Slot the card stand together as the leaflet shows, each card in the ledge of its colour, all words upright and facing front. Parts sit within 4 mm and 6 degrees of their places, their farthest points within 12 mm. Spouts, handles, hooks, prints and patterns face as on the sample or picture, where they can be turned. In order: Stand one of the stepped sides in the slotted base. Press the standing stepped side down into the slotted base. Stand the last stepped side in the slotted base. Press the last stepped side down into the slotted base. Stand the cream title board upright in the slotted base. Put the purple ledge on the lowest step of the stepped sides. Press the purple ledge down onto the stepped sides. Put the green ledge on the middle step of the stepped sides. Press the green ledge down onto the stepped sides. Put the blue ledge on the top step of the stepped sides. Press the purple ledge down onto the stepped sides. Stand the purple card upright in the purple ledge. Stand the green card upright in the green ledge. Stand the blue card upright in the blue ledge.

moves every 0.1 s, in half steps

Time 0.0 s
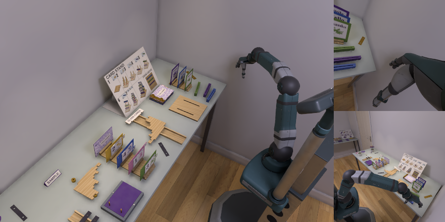C544 R635767626500600500487500599096t515488623i521606624m504606625e654705511

hold
Rm500498500
Ri498500500m500481499
Ri496500500m500456485
Ri495500500m501445462
Rm502459456
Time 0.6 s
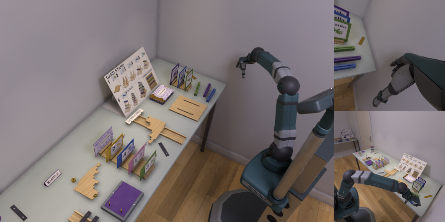C544 R635767626500600500487500599076t515488623i517605624m505552599e654705511

Ri498500500m502483469
hold
Rm500499494
Rm500500496
Rm500500497 B503500502
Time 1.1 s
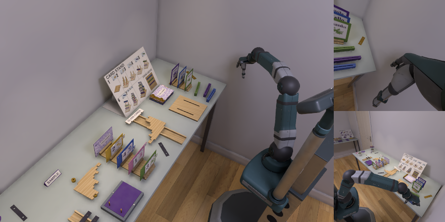C544 R635767626500600500487500599072t515488623i516605624m506544575e654705511

B512500506
B524500513
B536501520
R498502502 B546501527
R498500500 B555502530
